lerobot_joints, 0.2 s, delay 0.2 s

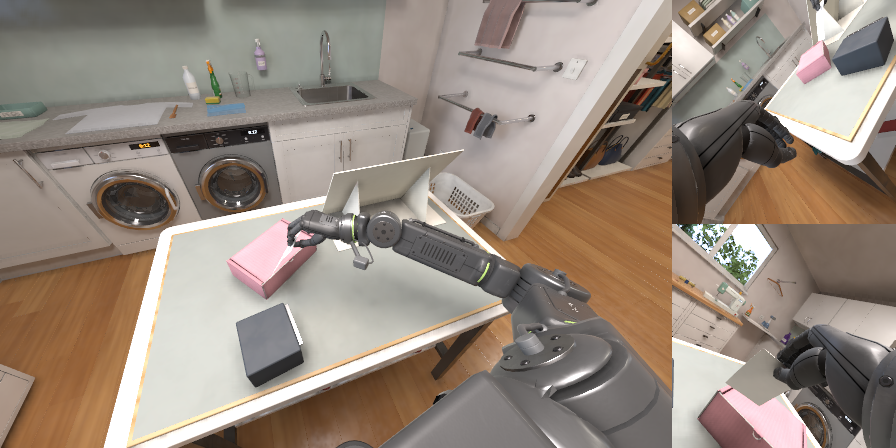R joints 21 57 -29 118 92 -24 -27, 503 -135 1006, 38 57 -73, 50 53 68, 0, tips 13 36 103, 19 45 104, 5 45 105, -8 36 47, -18 35 43. L joints 83 114 -104 131 110 -25 -40, 351 352 951, 21 -15 -97, -79 55 -26, 5, tips 12 -31 104, 18 -48 105, 3 -48 105, -10 -48 102, -23 -50 91. Torso joints 726. Base. Head -28 42. Camera 125 -39 1403, 66 -35 -67, -47 -88 0
{"right_j1.pos": 20.8, "right_j2.pos": 57.0, "right_j3.pos": -28.8, "right_j4.pos": 118.4, "right_j5.pos": 92.3, "right_j6.pos": -23.6, "right_j7.pos": -26.7, "right_grip.pos": 0, "right_thumb_x.pos": 12.9, "right_thumb_y.pos": 35.7, "right_thumb_z.pos": 103.2, "right_index_x.pos": 19.4, "right_index_y.pos": 45.5, "right_index_z.pos": 104.2, "right_middle_x.pos": 5.5, "right_middle_y.pos": 45.3, "right_middle_z.pos": 104.6, "right_ring_x.pos": -8.1, "right_ring_y.pos": 36.0, "right_ring_z.pos": 46.8, "right_little_x.pos": -18.1, "right_little_y.pos": 34.7, "right_little_z.pos": 42.5, "left_j1.pos": 83.0, "left_j2.pos": 113.7, "left_j3.pos": -104.4, "left_j4.pos": 130.8, "left_j5.pos": 109.8, "left_j6.pos": -25.0, "left_j7.pos": -39.5, "left_grip.pos": 6, "left_thumb_x.pos": 12.3, "left_thumb_y.pos": -30.5, "left_thumb_z.pos": 104.5, "left_index_x.pos": 17.6, "left_index_y.pos": -47.7, "left_index_z.pos": 105.2, "left_middle_x.pos": 3.5, "left_middle_y.pos": -47.7, "left_middle_z.pos": 104.9, "left_ring_x.pos": -10.5, "left_ring_y.pos": -48.5, "left_ring_z.pos": 102.2, "left_little_x.pos": -22.8, "left_little_y.pos": -50.0, "left_little_z.pos": 91.5, "t1.pos": 725.9, "forward.pos": 0.0, "left.pos": 0.0, "turn_left.pos": 0.0, "pan.pos": -28.0, "tilt.pos": 42.0}

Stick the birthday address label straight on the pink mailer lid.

{"right_j1.pos": 15.8, "right_j2.pos": 41.9, "right_j3.pos": -21.5, "right_j4.pos": 117.0, "right_j5.pos": 41.3, "right_j6.pos": -25.0, "right_j7.pos": 10.9, "right_grip.pos": 0, "right_thumb_x.pos": 13.7, "right_thumb_y.pos": 40.5, "right_thumb_z.pos": 101.4, "right_index_x.pos": 18.9, "right_index_y.pos": 42.9, "right_index_z.pos": 103.3, "right_middle_x.pos": 4.7, "right_middle_y.pos": 43.5, "right_middle_z.pos": 103.3, "right_ring_x.pos": -8.2, "right_ring_y.pos": 35.5, "right_ring_z.pos": 47.3, "right_little_x.pos": -17.8, "right_little_y.pos": 34.7, "right_little_z.pos": 42.5, "left_j1.pos": 83.0, "left_j2.pos": 113.8, "left_j3.pos": -104.4, "left_j4.pos": 130.8, "left_j5.pos": 109.9, "left_j6.pos": -25.1, "left_j7.pos": -39.7, "left_grip.pos": 5, "left_thumb_x.pos": 12.2, "left_thumb_y.pos": -30.4, "left_thumb_z.pos": 104.5, "left_index_x.pos": 17.5, "left_index_y.pos": -47.6, "left_index_z.pos": 105.3, "left_middle_x.pos": 3.0, "left_middle_y.pos": -47.1, "left_middle_z.pos": 105.3, "left_ring_x.pos": -10.5, "left_ring_y.pos": -48.8, "left_ring_z.pos": 102.0, "left_little_x.pos": -22.9, "left_little_y.pos": -50.5, "left_little_z.pos": 91.5, "t1.pos": 725.8, "forward.pos": 0.0, "left.pos": 0.1, "turn_left.pos": 0.0, "pan.pos": -27.9, "tilt.pos": 42.0}
